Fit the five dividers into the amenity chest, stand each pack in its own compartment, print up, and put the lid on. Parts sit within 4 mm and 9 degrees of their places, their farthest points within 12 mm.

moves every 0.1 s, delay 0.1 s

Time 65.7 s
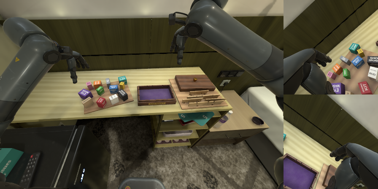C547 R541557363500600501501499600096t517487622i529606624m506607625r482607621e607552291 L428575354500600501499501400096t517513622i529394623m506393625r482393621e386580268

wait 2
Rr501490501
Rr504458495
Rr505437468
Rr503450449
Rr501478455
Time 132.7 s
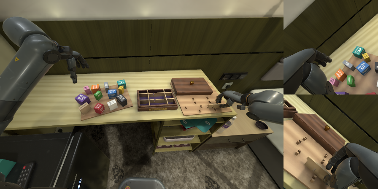C547 R623630351498599514484486598013t517532623i525562624m506562625r487540566e627535247 L428574354500600501499501400096t517513622i529394623m506393625r482393621e385579268

hold
R500500500
hold
R500500500
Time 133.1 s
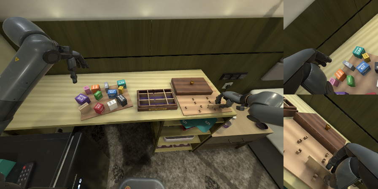C547 R623630350498599514485486598013t517532623i525562624m506562625r487540566e627535247 L428574354500600501499501400096t517513622i529394623m506393625r482393621e385579268

hold
hold
Rt500504500i500497500m500495499
Ri500496500
Rt500504500i500496500m500495500
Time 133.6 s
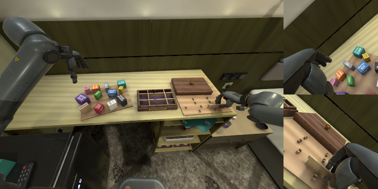C547 R623630351498599514485486598007t517535623i525559624m506558624r487540566e627536247 L428574354500600501499501400096t517513622i529394623m506393625r482393621e385579268

Rt500504500i500496500m500496500
Ri500496500m500496500
Rt500504500i500496500m500495500
Rt500503499i500499499m500499499
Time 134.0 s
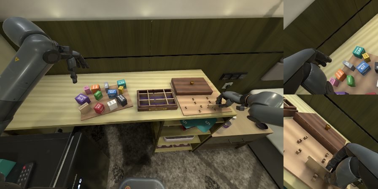C547 R623630351498599514485486598002t517537624i524556625m506554625r487540566e627535247 L428574354500600501499501400096t517513622i529394623m506393625r482393621e385579268

Rt502517493i499493497m500494496r500500498
Rt504528486i499487494m500488492r500500497
Rt504531484i499484493m500485492r500500497
R500496500i499483493m500485492r500500497
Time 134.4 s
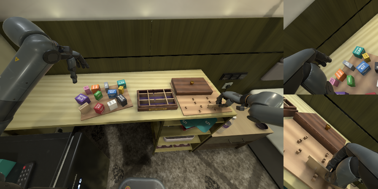C547 R623630350498599514485486598000t517540622i524556624m506554624r487540564e627535247 L428574354500600501499501400096t517513622i529394623m506393625r482393621e385579268

R500486500r500500497
R499476500r500500497
R494464501499500500500r500500497
R488458501499502500500
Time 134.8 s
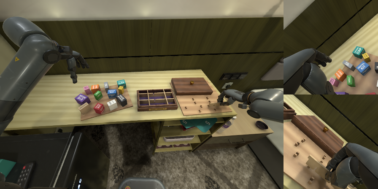C547 R623623351498599514485486598000t517540622i524555624m506553624r487540560e627533243 L428574354500600501499501400096t517513622i529394623m506393625r482393621e385579268

R480466502499507500500r500501498
R471478504499512501500
R464486506499515501500
R456491508500519501500r500501499
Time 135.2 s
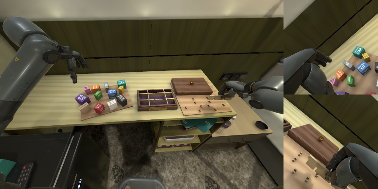C547 R611609352499599513500487599000t517540622i524555624m506553624r487541558e627532239 L428574354500600501499501400096t517513622i529394623m506393625r482393621e385579268

R450496509500522501500
R447498510501523501500
R447499510501523502500i499483492r500501499
R448500509500524502500
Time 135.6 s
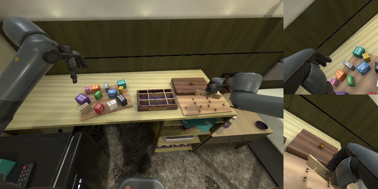C547 R592608356502599513529487595000t517540622i524555624m506553624r487542557e625532254 L428574354500600501499501400096t517513622i529394623m506393625r482393621e385579268

R448500508500524501500e481498557
R447499508501523501500e473497560
R447499509501523501500e466499560
R448500509500524501500e459501558
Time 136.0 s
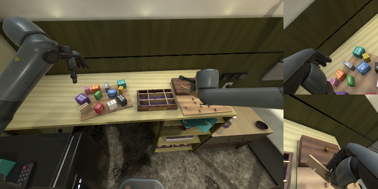C547 R566608360504599513564487576000t517540622i524555624m506553624r486543556e614532279 L428575354500600501499501400096t517513622i529394623m506393625r482393621e385579268

R448500508500524501500e453503554
R448499509501523501500e448504548
R448500508501523500500e443503542
R447501508501523500500e439506536
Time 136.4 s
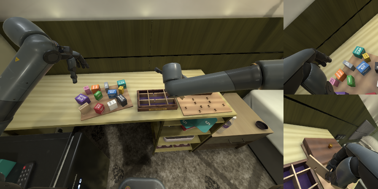C547 R547608363506599512584488553000t517540622i524555624m506553624r486543556e592533300 L428575354500600501499501400096t517513622i529394623m506393625r482393621e385579268

R447503508501521500500e440511529
R452512507501516500500e445518522
R463520505501511501500e457519514
R481523502
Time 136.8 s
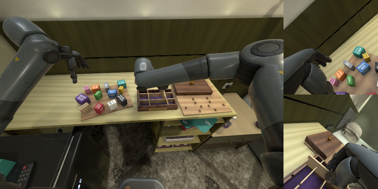C547 R524613366509599511596488525000t517540622i524555624m506553624r486543556e569539309 L428575354500600501499501400096t517513622i529394623m506393625r482393621e386579268

R495520501500501500500
R501512500
hold
hold
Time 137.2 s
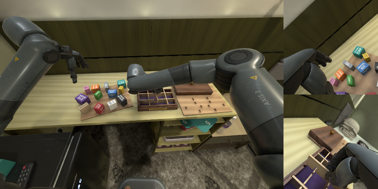C547 R523618366510599511596488524000t517540622i524555624m506553624r486543556e566543310 L428574354500600501499501400096t517513622i529394623m506393625r482393621e385579268

hold
R499500498502499500500
R498501497504499500500
R499503498
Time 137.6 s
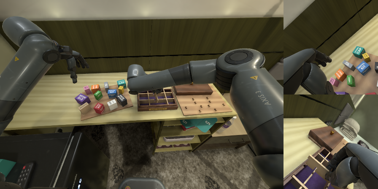C547 R522618366509599513596488525000t517540622i524555624m506553624r486543556e566543310 L428574354500600501499501400096t517513622i529394623m506393625r482393621e385579268

R500505499
R500507500
R500508499
R500506498
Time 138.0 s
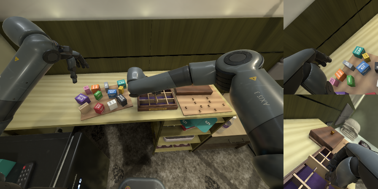C547 R522621366509598515596487525000t517540622i524555624m506553624r486543556e566544310 L428574354500600501499501400096t517513622i529394623m506393625r482393621e385579268

R500503497
R500502499497500500500
R500503501494500499500
R499505502494499499500
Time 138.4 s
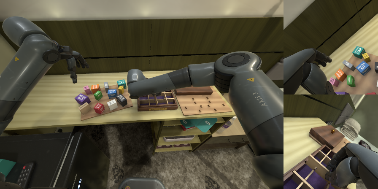C547 R522622365510599512596488525000t517540622i524555624m506553624r486543556e565545311 L428574354500600501499501400096t517513622i529394623m506393625r482393621e385579268

R500506502495500499500
R500507500497500500500
R500507500499501500500
R500505500500505500500t505529486
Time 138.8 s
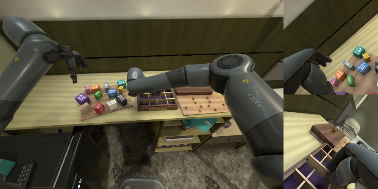C547 R522624366511599506596488526000t517540622i524555624m506553624r486543556e563547311 L428574354500600501499501400096t517513622i529394623m506393625r482393621e385579268

R500502499500509500500
R500500499500508500500
hold
R500500500
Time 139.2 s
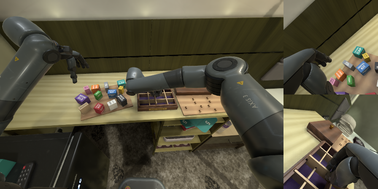C547 R522625366511599505598488516000t517540623i524555624m506553624r486543556e561549311 L428574354500600501499501400096t517513622i529394623m506393625r482393621e385579268

hold
hold
R500502501499500501500
R500505501498500502500
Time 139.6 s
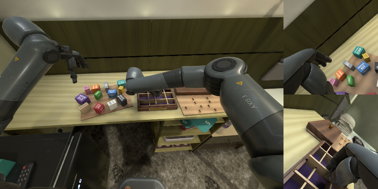C547 R522625366511599505598488516000t517540623i524555624m506553624r486543556e561549311 L428574354500600501499501400096t517513622i529394623m506393625r482393621e385579268

R501506500
R501507500499500500500
R501507500
R500509499e497501500
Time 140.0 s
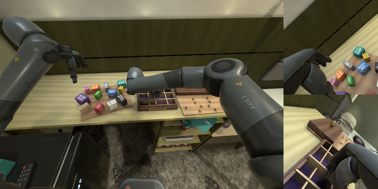C547 R522627367510599503598490516000t517540623i524555624m506553624r486543556e561550312 L428574354500600501499501400096t517513622i529394623m506393625r482393621e385579268

R500511500
R500508500
R500507500
R500507499
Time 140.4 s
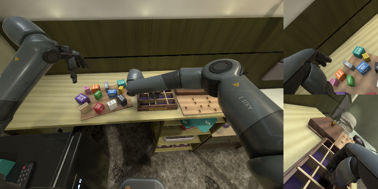C547 R522630366510599503598490516000t517540623i524555624m506553624r486543556e560551311 L428574354500600501499501400096t517513622i529394623m506393625r482393621e385579268

R500507500
R500509500
R500511500
R500512500
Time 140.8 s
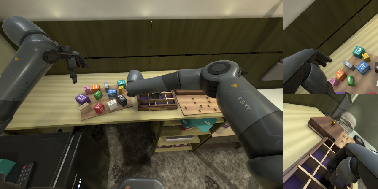C547 R522631367510599503598489516000t517540623i524555624m506553624r486543556e560552312 L428574354500600501499501400096t517513622i529394623m506393625r482393621e385579269

R500513500t504530484i499484493
R500501501
hold
hold
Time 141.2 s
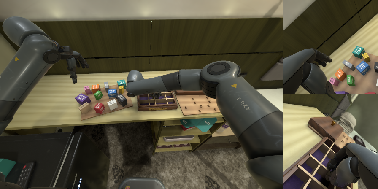C547 R522630366510599503598490516000t517540622i524555624m506554624r486543556e560552311 L428574354500600501499501400096t517513622i529394623m506393625r482393621e385579268

hold
hold
hold
hold
Lr500505501
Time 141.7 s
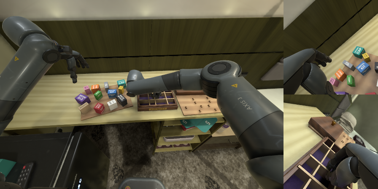C547 R522630366510599503598490516000t517540622i524555624m506554624r486543556e560552311 L428574354500600501499501400096t517513622i529394623m506393625r482393621e385579268

Lr502527499
Lr505559478
Lr504558453
Lr502533450
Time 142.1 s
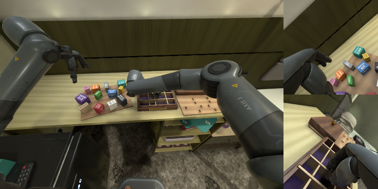C547 R522630366510599503598490516000t517540622i524555624m506554624r486543556e560552311 L428574354500600501499501400096t517513622i529394623m506393625r487452598e385579268

hold
Lr500500490
Lr500500497
R500502500t503519492i499490496m500491495 L498504498t500496501i500504501m500504500
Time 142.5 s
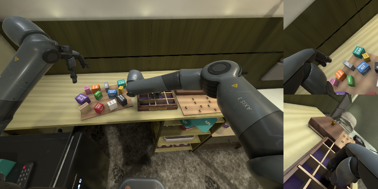C547 R522630366510599503598490516000t517540622i524555624m506554624r486543556e560552311 L428574354500600501499501400096t517513622i529394623m506393625r487460568e385579268

R500501500t500503499i500498499m500498499 L494512491t500490502i499509501m500510500
Rt500499500i500501500m500501500 L490521483500501500500t500490501i499512501m500512500r500500499
Rt500499500i500501500m500501500 L486529476500503500500t500488500i499512500m500512500
R500500500t500499500i500502500m500502500 L484534472500503500500t500488500i499511500m500512500
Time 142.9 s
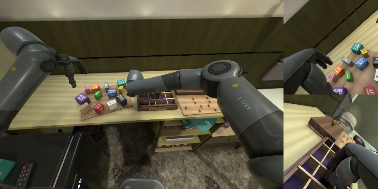C547 R522630366510599503598490516002t517538623i524557625m506556624r486543556e560552311 L423584346500600501496501400074t517499623i528409625m506408625r487460567e384585257

Rt500498500i500502500m500502500 L483535471500503500500t500488500i499511500m500512500
R501494500t500495500i500505500m500506500r500499503 L483536472499504500500t500491500i500504500m500504500
R501480500t500495500m500505500r500499505 L484537473499504500500t500498500m500501500
R503465501500498500500i500502500r500499505 L486538474500503501500t500497500i500502500m500502500
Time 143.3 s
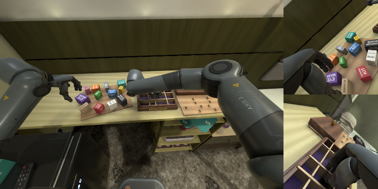C547 R522627366510599503598490516010t517534623i525562625m506561624r487542559e561550311 L417598335501600501491501400058t517490624i527416625m506415625r487460567e385594237

R508455503500492501500t500498501r500499506 L487539477500503501500t500487499i499508500m500508499r500500498
R519456506500485501500r500499505e532467492 L490537482t500499500i500502500m500503500r500499500
R535467512499480502500r500499504e543470487 L496531490499501500500r500500501
R547481517498477502500 L499522496r500500501
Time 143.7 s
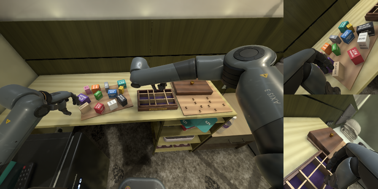C547 R533609370507600504591492540013t517532624i525562625m506562624r487540566e575537308 L412615328500600500488500401052t517487624i527419625m506419625r487460567e390599222

R552491519499475502500 L501511500m500499500
R553497519499475502500 L501503501
R553499518499475502500e546495472
R553499518499476501500e540495471
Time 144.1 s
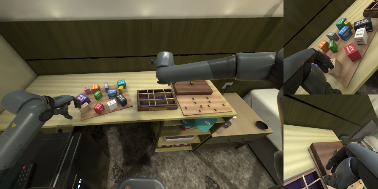C547 R553607377503600504574495567013t517532624i525562625m506562624r487540566e596534297 L412617328500600500488500401054t517488624i527418625m506418624r487460567e390599221

R553499519499476501500e535498471
R553499519499475501500e530501473
R554499520498475501500e525501475 L500500500
R554499520498476502500e518502481
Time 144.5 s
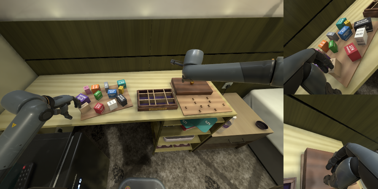C547 R575606385501600502544497590013t517532624i525562625m506562624r487540566e609533286 L412617328500600500488500401054t517488624i527418625m506418624r487460567e390599221

R553499519498476502500e512502486
R552499519499476501500e506503494
R551499520499478500500
R547498518500483500500
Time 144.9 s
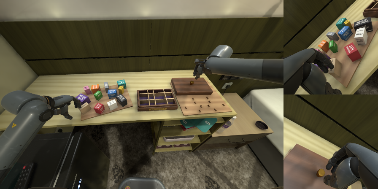C547 R601606395499600500508500600013t517532624i525562625m506562624r487540566e612535283 L412617328500600500488500401054t517488624i527418625m506418624r487460567e390599221

R536499513500490500500
R523499508500495500500
R510499504
hold
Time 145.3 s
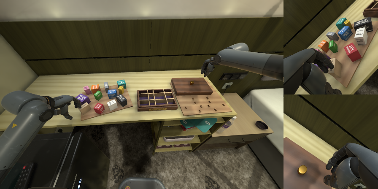C547 R609606398499600500501500600013t517532624i525562625m506562624r487540566e610539286 L412617328500600500488500401054t517488624i527418625m506418624r487460567e390599221

hold
hold
B500500497
B500500484
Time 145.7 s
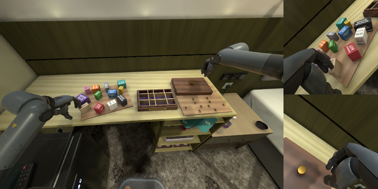C547 R609606398499600500501500600013t517532624i525562625m506562624r487540566e610539286 L412617328500600500488500401054t517488624i527418625m506418624r487460567e390599221

B500500466
R503501498 L502500500 B500500448
L503499501 B500500442
B500500446
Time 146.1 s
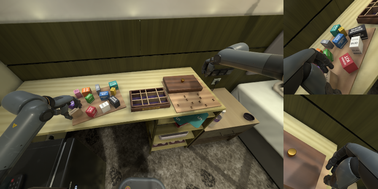C547 R610606398499600500501500600013t517532624i525562625m506562624r487540566e611539285 L412617328500600500488500401054t517488624i527418625m506418624r487460567e390600221

B500500459
L498501499 B500500478
R496498501 L497501499
L497500499
